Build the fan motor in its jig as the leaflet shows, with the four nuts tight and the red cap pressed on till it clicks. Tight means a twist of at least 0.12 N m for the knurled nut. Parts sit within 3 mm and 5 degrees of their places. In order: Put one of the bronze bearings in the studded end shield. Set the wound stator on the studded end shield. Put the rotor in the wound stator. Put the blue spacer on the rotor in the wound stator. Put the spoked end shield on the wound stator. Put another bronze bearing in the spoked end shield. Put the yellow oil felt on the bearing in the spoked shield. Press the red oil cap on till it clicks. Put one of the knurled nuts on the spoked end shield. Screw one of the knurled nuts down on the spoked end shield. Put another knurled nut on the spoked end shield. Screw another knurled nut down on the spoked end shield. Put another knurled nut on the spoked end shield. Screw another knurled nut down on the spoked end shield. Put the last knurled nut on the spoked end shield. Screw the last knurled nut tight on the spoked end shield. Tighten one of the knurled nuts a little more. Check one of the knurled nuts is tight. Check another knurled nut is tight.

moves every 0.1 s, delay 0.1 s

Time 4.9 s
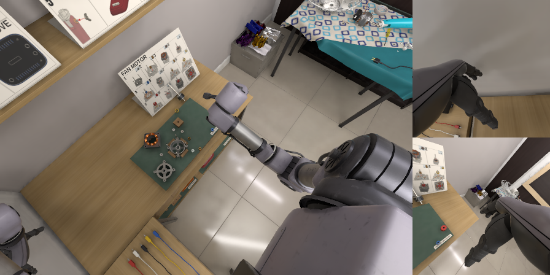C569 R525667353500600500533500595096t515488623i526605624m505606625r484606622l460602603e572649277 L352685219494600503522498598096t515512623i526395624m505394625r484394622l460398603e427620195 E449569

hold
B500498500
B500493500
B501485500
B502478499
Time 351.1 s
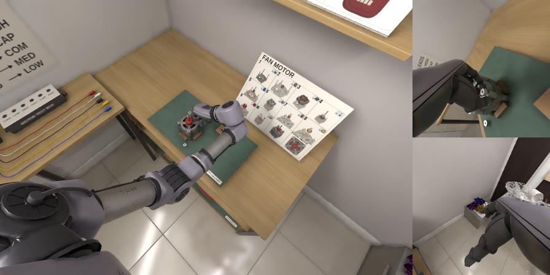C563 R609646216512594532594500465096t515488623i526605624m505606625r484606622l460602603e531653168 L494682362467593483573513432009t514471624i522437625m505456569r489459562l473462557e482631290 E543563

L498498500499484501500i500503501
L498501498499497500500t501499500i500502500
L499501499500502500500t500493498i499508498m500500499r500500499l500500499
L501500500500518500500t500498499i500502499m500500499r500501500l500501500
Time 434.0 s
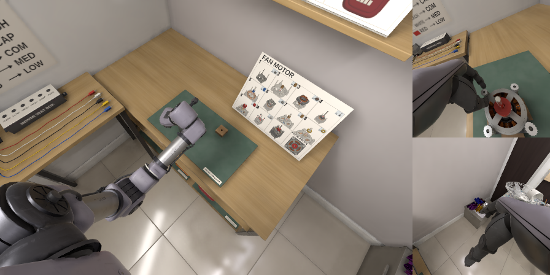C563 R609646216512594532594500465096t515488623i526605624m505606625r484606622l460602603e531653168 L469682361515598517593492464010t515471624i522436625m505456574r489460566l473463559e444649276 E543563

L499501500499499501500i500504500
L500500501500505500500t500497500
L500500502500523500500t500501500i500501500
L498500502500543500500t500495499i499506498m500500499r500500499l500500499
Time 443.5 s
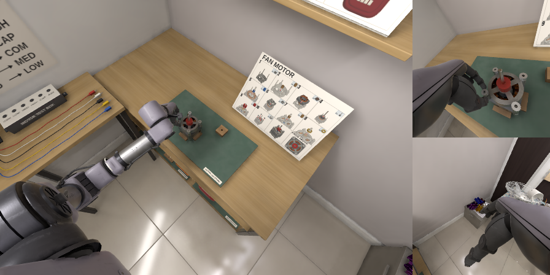C563 R609646215512594532594500465096t515488623i526605624m505606625r484606622l460602603e531653168 L468682362522598496516493401007t514469624i522438625m505455564r488458556l473462552e410644276 E543563

L502501497500445501500t501502500i500498500m500501507r500502506l500501505
L504500497499446501500t501502501m500500506r500501506l500501505
L503500497499448501500t501500501i500501500m500500506r500501506l500500504
L502500498500468502500t501496501i500504501r500500504
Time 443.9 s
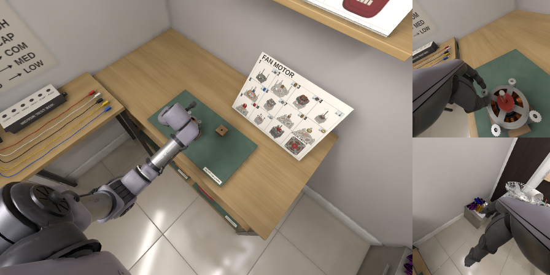C563 R609646216512594532594500465096t515488623i526605624m505606625r484606622l460602603e531653168 L469682361517598514587491452010t515471624i522436625m505457571r489460563l473463558e442650275 E543563

Lt500495500i500504500
L499501499t500497499i500501499
L500500500499505500500t500492498i499507498m500500499r500500499l500500499
L499500502500523500500t501486496i499512496m500500497r500500497l500500497
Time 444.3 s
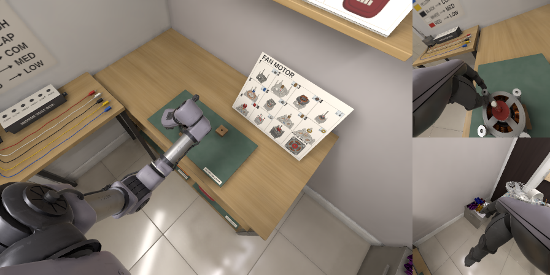C563 R609646216512594532594500465096t515488623i526605624m505606625r484606622l460602603e531653168 L469682361513598517594493468005t515468625i522440625m505457574r489460566l473462560e445649276 E543563

L497500503500542500500t501485496i499515495
L497500502500551500500t503484495i499515494m500500497r500500497l500500498
L498500503500555500500t503485495m500500497r500500497l500500498
L499500503500554499500t503487496i499512496m500500497l500500498
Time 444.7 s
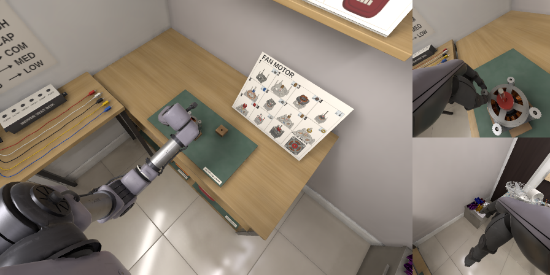C563 R609646216511594532594500465096t515488623i526605624m505606625r484606622l460602603e532653168 L469682362520598505556493418001t514465624i521442625m505457571r489460563l473462557e423649273 E543563

L500499503500553499500t503488496i499510496m500500497r500500497l500500498
L501499503500553499500t503490497i499509497m500500497l500500498
L501500503500554499500t502491498i499508497m500500497r500499497l500499498
L502500503500553499500t502492498m500500497r500499497l500499498
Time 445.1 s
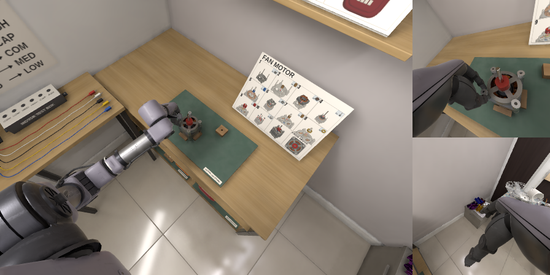C563 R609646216511594532594500465096t515488623i526605624m505606625r484606622l460602603e532653168 L469682362517598489479493402002t514465624i522441625m505456567r489460559l473462554e400636282 E543563

L502500502499550499500m500500497l500499498
L502499501500531499500t502493498i499507498m500499498r500499498
L501498500500510499500l500499499
L500499500i499504499m500499500r500499500
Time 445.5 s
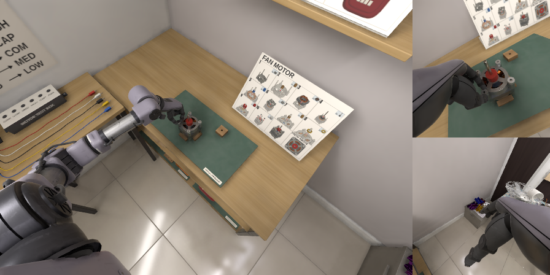C563 R609646216512594532594500465096t515488623i526605624m505606625r484606622l460602603e531653168 L469682363508598482429493429000t515464624i521443625m505456563r488458556l472461552e397629291 E543563

Lt501496499i499504499m500500501r500500501l500500501
Lt501498499i500502499
Lt500499500i500501500l500500501
L500500500500501500500i500501500m500500499r500500499l500500499
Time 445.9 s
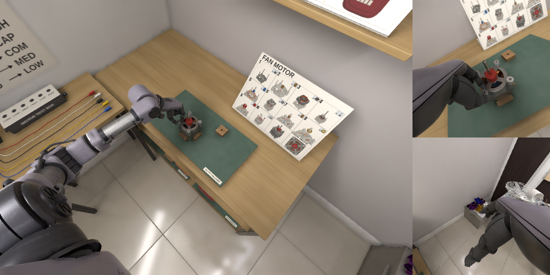C563 R609646216512594532594500465096t515488623i526605624m505606625r484606622l460602603e531653168 L469682363509598481429493430003t515466624i522441625m505456564r488458557l472461552e397629291 E543563

Lt500499500i500501500
L500500500500496500500t500499499i500500499
L499500499500476500500t500500499i500499499
L498501497499457500500t500502499i500497499
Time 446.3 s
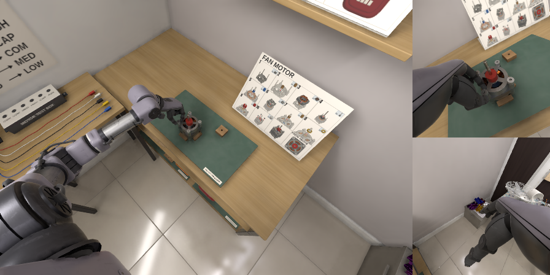C563 R609646216512594532594500465096t515488623i526605624m505606625r484606622l460602603e531653168 L469682363511598483440492420005t514468624i522440625m505456563r488458556l472461551e397630289 E543563

L498501496500448500500t500503500i500496500
L499501497500445500500i500497500
L500500497501446500500m500500502r500501502l500500501
L500500497501446501500m500501506r500501505l500501504
